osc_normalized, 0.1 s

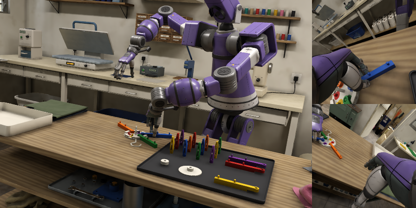R 370 -389 222, 0 0 -100, 95 30 0, 96, tips 15 -12 123, 21 106 124, 4 106 125, -13 107 122. L 456 -5 17, 2 -2 -100, 51 86 -1, 12, tips 14 -30 124, 25 -56 126, 5 -58 125, -10 -38 59. Base. Camera 1414 1124 489, -63 -75 -22, -77 63 9

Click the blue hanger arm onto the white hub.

[0.000, 0.000, 0.000, 0.000, 0.000, 0.000, -1.00, 0.000, 0.000, 0.000, 0.000, 0.000, 0.000, 0.000, 0.000, 0.000, 0.000, 0.000, 0.000, 0.000, 0.000, 0.010, 0.000, 0.000, 0.000, 0.71, 0.000, 0.011, 0.002, 0.001, -0.012, 0.001, 0.000, -0.012, 0.001, 0.000, 0.000, 0.000, 0.000, 0.000, 0.000]
